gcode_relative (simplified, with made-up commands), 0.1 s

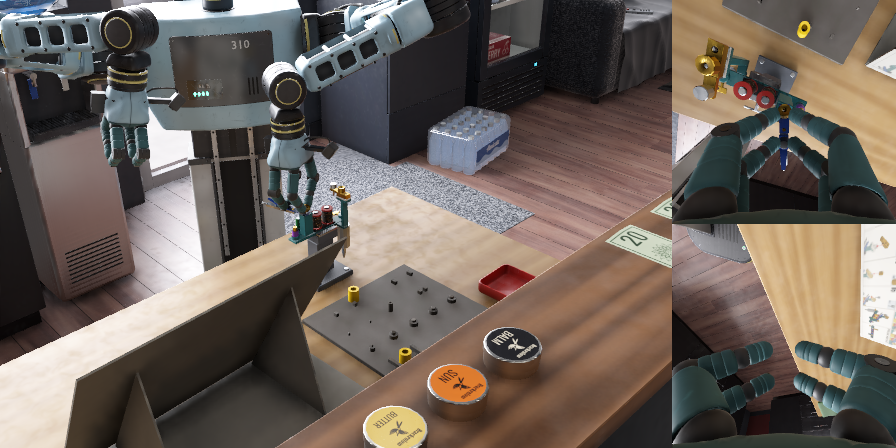R 429 -173 1120, 5 -20 -98, 96 26 0, 18, tips 19 -17 109, 19 17 109, -19 17 109, -19 -17 109. L 353 107 987, 2 3 -100, 83 -56 0, 7, tips 19 12 130, 19 -11 131, -19 -11 131, -19 12 131. Base. Camera 1593 21 1639, -86 11 -49, 14 99 -3

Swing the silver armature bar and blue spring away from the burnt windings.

T2 G91 G1 X2.8 Y-0.7 Z0.5 A0.0 B0.1 C8.5 S0.0
